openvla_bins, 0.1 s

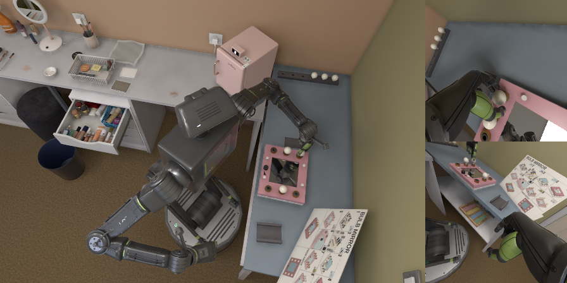R -27 441 1269, -2 24 97, 98 -18 6, 26, tips 15 18 124, 15 75 126, 6 43 74, -10 40 66, -21 39 59. L 454 50 1523, -25 68 69, -66 41 -63, 42, tips 15 -18 124, 24 -75 125, 6 -76 125, -10 -40 66, -21 -39 60. Base. Camera 1441, 0 -49 -87

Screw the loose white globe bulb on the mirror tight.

128 128 128 128 128 128 70 128 128 128 128 128 128 128 128 128 128 128 128 128 128 128 128 128 128 128 128 128 106 128 126 128 128 130 128 128 130 128 128 128 128 128 128 128 128 128 128
